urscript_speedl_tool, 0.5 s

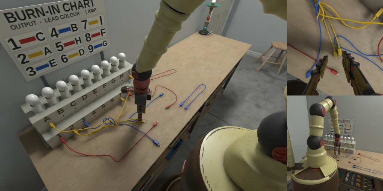R 0 613 483, 0 100 0, 9 0 100, 44. Base. Camera 688, 2 70 72, 100 -2 0

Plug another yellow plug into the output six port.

speedl(in_tool([-0.027, 0.003, 0.016, -0.02, 0.00, -0.10]), a=5)
rq_move(211)
set_base([0.000, 0.000, 0.000])
